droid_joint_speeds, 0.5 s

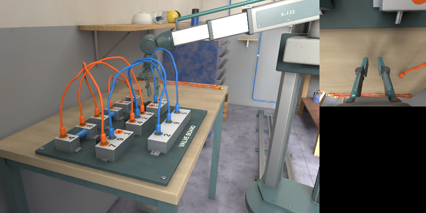R joints 61 77 125 124 -10 -79 -76, 342 -617 33, -17 -5 -98, 28 -96 0, 24. Torso joints 698. Base. Camera 1192 42 355, -76 -55 -34, -59 81 0

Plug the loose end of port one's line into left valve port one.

[-0.06, 0.01, 0.069, 0.069, -0.64, -0.11, -0.04, 0.75, 0.000, 0.000, 0.000, 0.000]
